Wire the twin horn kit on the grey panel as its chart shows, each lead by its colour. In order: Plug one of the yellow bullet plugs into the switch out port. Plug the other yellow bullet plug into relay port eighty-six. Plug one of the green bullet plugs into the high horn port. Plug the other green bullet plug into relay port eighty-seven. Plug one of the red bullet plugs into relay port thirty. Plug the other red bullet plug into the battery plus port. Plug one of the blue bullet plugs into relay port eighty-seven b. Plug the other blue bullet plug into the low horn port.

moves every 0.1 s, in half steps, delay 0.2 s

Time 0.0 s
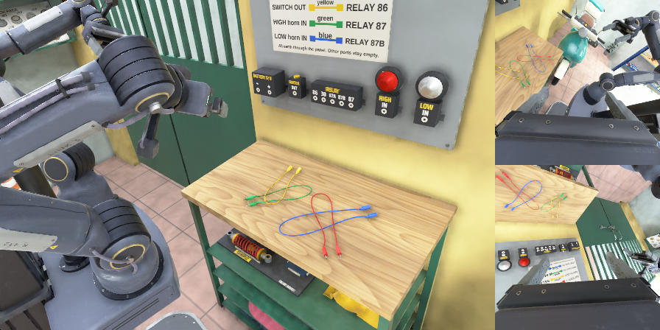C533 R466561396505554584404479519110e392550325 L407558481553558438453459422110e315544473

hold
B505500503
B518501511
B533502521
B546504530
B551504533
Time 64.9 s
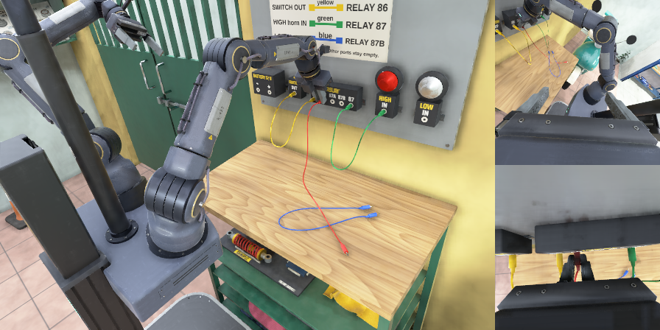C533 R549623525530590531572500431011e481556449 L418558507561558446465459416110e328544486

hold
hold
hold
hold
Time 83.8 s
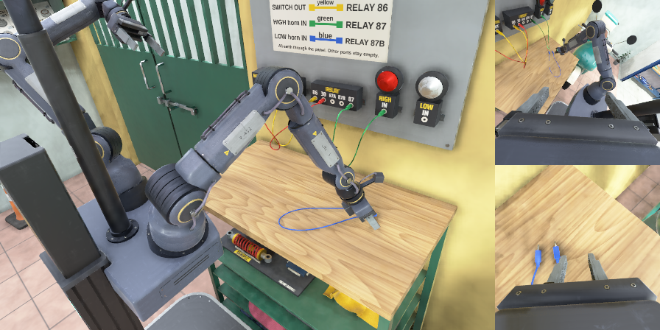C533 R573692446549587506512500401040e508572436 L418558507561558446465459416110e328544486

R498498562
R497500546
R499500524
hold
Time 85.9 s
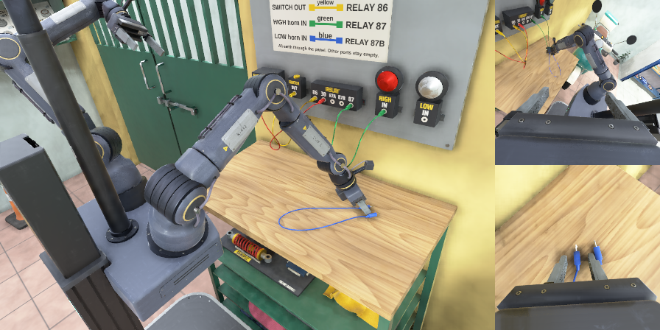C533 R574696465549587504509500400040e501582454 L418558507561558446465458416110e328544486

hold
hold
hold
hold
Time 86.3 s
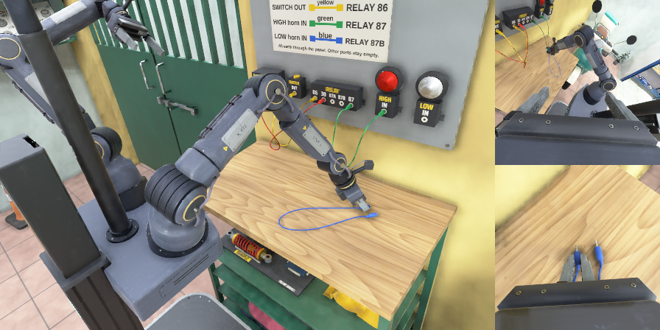C533 R574696465549587504509500400011e500582455 L418558507561558446465458416110e328544486

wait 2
R500498478
R501494453
R501488431
R501484418
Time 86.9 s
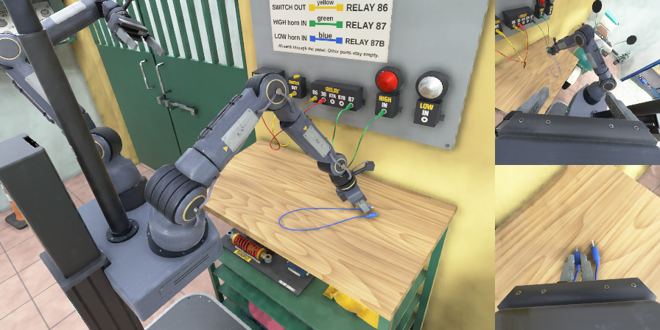C533 R574696462549587504509500400011e501581454 L418558507561558446465458416110e328544486

R501484404
R502478403
R496450427
R490422457
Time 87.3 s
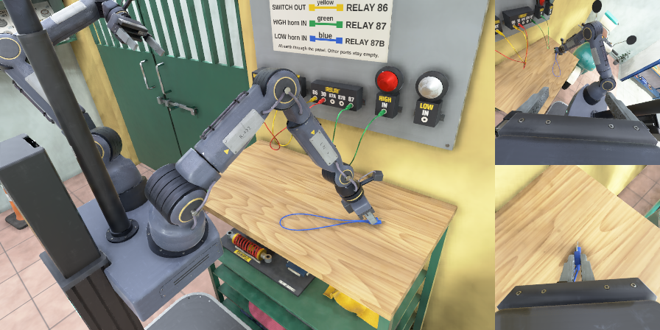C533 R574693444549587504509500400011e507575441 L418558507561558446465458416110e328544486

R486404488
R483398507
R480400521
R479398530
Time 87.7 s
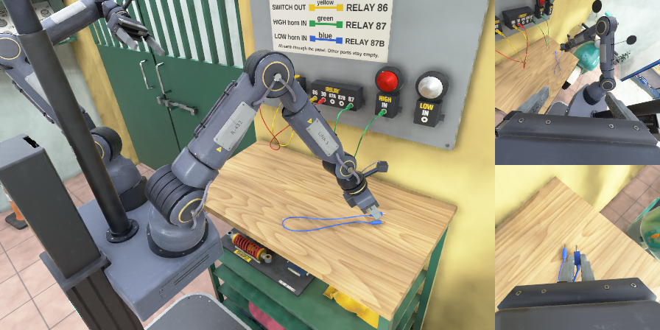C533 R572676436550587505509500400011e503561429 L418558507561558446465458416110e328543486

R479400534500498500500
R477404538500494500500
R477406542500488500500
R476406548500482500500
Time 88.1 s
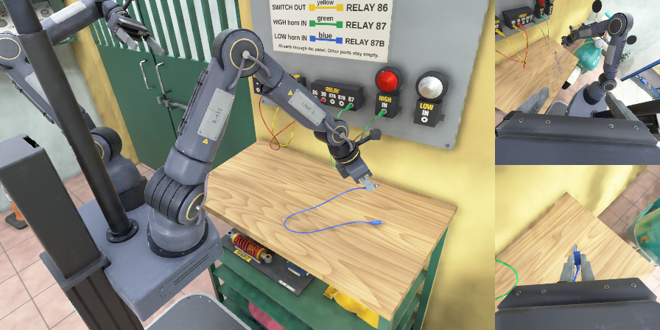C533 R568654443549587505510500401011e488548428 L418558507561558446465458416110e328543486

R473412554500480500500
R472416560500480500500
R471422566500478500500
R470426574500476500500
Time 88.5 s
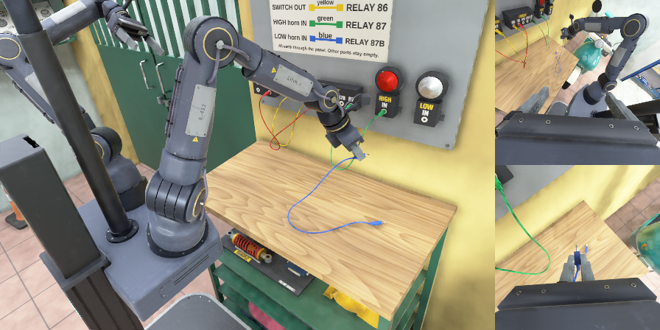C533 R562634454548587512523500403011e476539422 L418558507561558446465458416110e328543486

R469440580500474500500
R469454589500472500500
R470472599500468500500
R474490606499466502500
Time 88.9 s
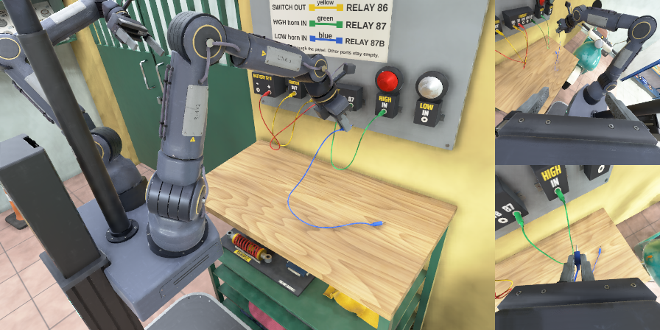C533 R556619470545587520540500409011e470536418 L418558507561558446465458416110e328544486

R484512604499464502500
R495526600502464501500
R509530585503472499500
R520526568502478501500
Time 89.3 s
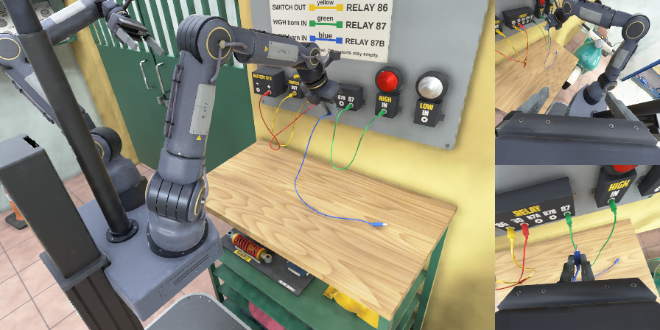C533 R551619492538588530562499422011e473539425 L418558507561558446465459416110e328544486

R524516550500486500500
R524506532
R516502517
hold
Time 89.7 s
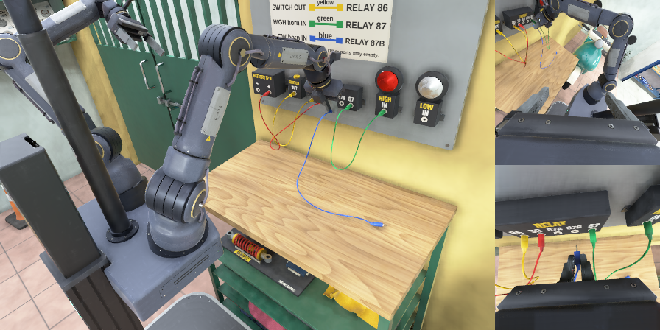C533 R555623506533588535573500431011e482546434 L418558507561558446465459416110e328544486

hold
hold
R504496504503500499500
R509494509
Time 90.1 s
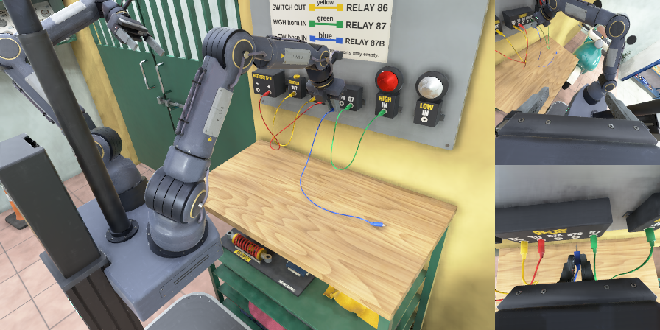C533 R557623508534587535573500431011e483548436 L418558507561558446465458416110e328544486

R509496509
R509500509
R509500509
R507500508
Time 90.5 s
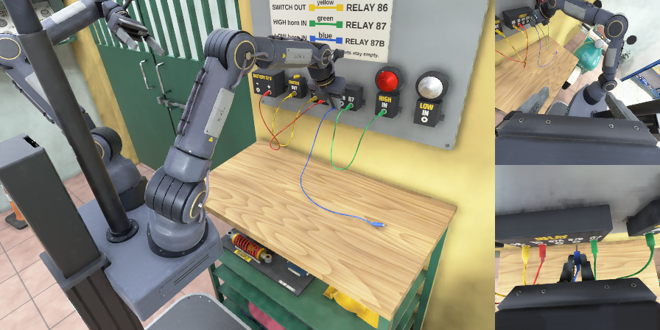C533 R558623510534587536573500431011e484549436 L418558507561558446465458416110e328544486

R507500508
R507500508
R506498505
R504498504
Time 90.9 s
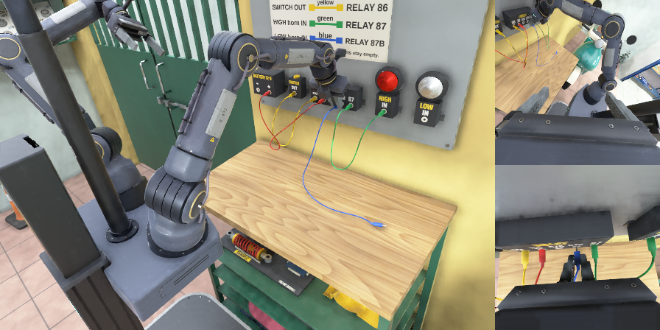C533 R560623511533587535573500431011e485551438 L418558507561558446465459416110e328544486

hold
hold
R506498505
R511498510
R513498513
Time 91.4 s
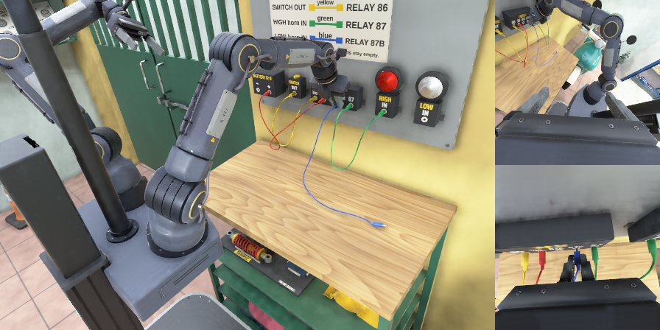C533 R560623512534587535573500431011e486552439 L418558507561558446465458416110e328544486

R516500517
hold
R511498510
hold
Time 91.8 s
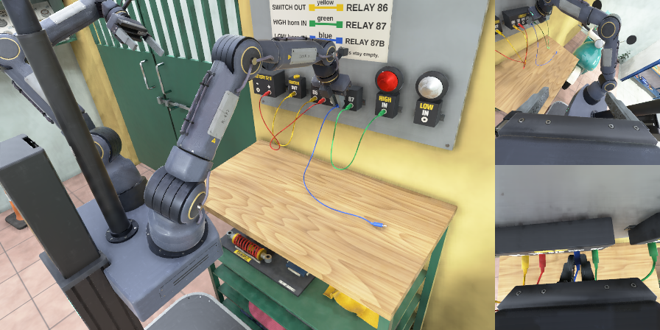C533 R562623513532588534573500431011e487554441 L418558507561558446465459416110e328544486

hold
R503498504
R497498496
R496498496
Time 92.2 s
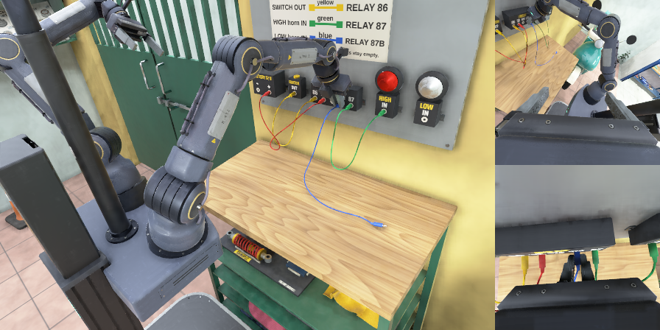C533 R562623513533588535573500431011e487554441 L418558507561558446465459416110e328544486

hold
hold
R496498498500500500517
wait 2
R497498496
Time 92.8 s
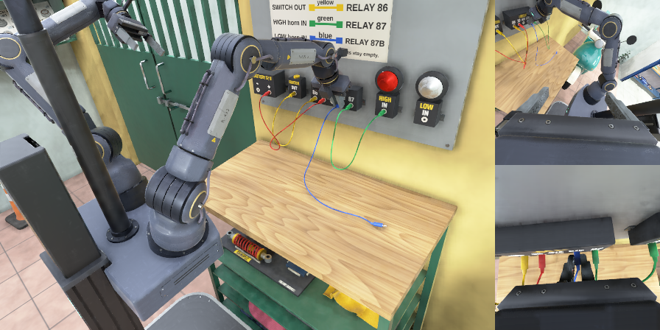C533 R562623513534587536572500431011e487553440 L418558507561558446465458416110e328544486

hold
hold
R498498495502500501512
R486490484
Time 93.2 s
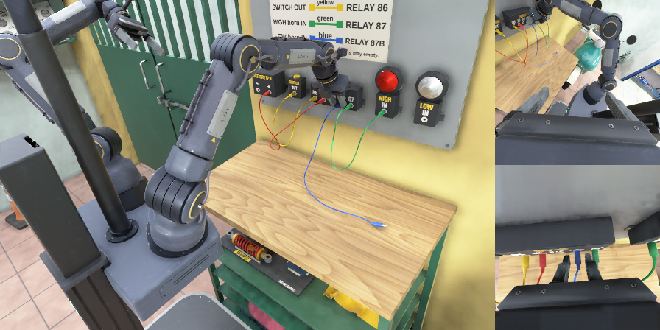C533 R561623513534587536572500431028e486552440 L418558507561558446465458416110e328544486

R473480469
R462472447501506498500
R454474430501512498500
R455486411501520498500
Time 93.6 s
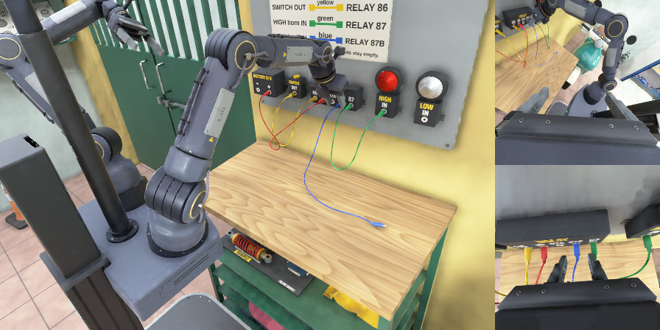C533 R558620508534587536572501431040e484549436 L418558507561558446465458416110e328544486

R462502398501528498500
R469520393501532498500
R478532397501532498500
R484546398501530498500
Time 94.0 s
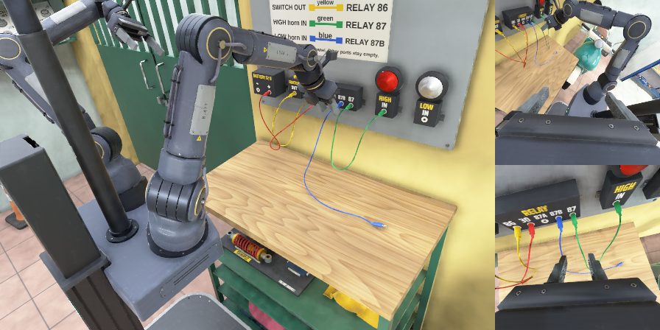C533 R549618489541586531560500420040e473538423 L418558507561558446465458416110e328543486

R489554401499528497500
R496562406499528497500
R500570411501528498500
R504576417501526498500
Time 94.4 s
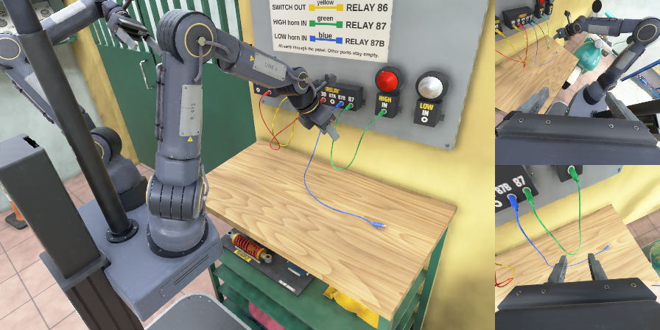C533 R546628468549585522541500409040e466534416 L418558507561558446465458416110e328543486

R508580421499524497500
R512584428499524497500
R515588434499524497500
R519592440501526498500
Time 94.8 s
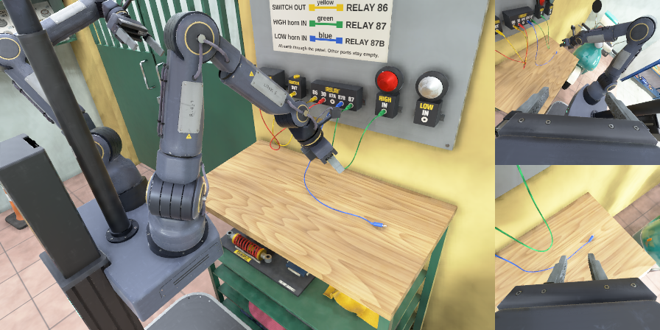C533 R547645450553584513523500403040e467536423 L418558507561558446465459416110e328544486

R523594445501526498500
R527594451499524497500
R530596457499526497500
R535600466499530497500
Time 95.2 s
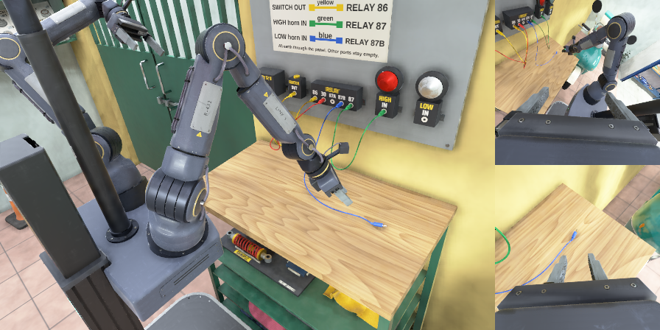C533 R552665438556583502504500400040e478547438 L418558507561558446465459416110e328544486

R538596477499530497500
R551584496499526497500
R559566521501520498500
R558536540501512498500
